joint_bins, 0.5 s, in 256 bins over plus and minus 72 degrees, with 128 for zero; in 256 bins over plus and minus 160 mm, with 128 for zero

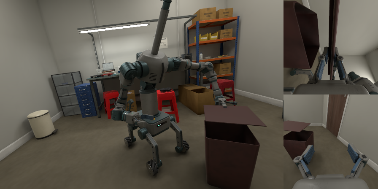R joints -7 1 36 135 -82 57 -81, 410 -289 588, 86 50 -8, 50 -85 18, 96. L joints 94 70 -128 84 -136 -69 107, 501 344 485, 54 -84 2, -1 1 100, 13. Torso joints 29. Base. Camera 887 -608 893, -83 50 -26, 54 83 -12

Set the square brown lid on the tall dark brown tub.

128 128 128 128 128 128 128 255 117 116 129 114 132 124 125 0 128 128 128 128
